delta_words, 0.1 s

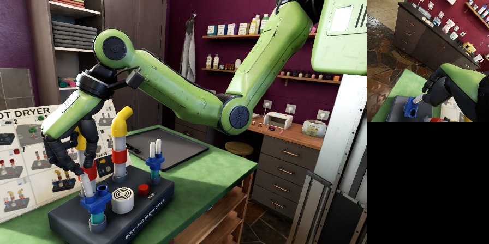R -181 203 336, 9 98 16, -77 17 -62, 3, tips 15 36 124, 24 54 126, 6 54 125, -10 40 66. Base. Camera 431, 2 30 96, 100 -7 0

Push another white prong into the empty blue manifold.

R down 1 close 3t500504500i499496500m500496500r500500500 B500500500
